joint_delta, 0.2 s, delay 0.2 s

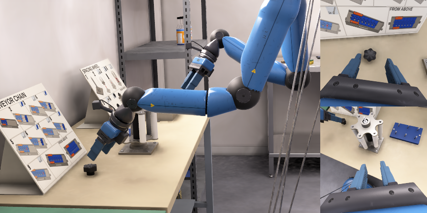R joints 14 -12 136 27 -93 143, 436 -198 208, 54 33 -78, 53 -85 0, 36. L joints 2 15 79 13 -58 160, 665 200 74, 61 -16 -78, -25 -97 0, 65. Torso joints 796. Base. Camera 145 1691 517, 20 -96 -19, -98 -20 -5

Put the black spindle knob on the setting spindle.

L508504486492512513500 B500500500
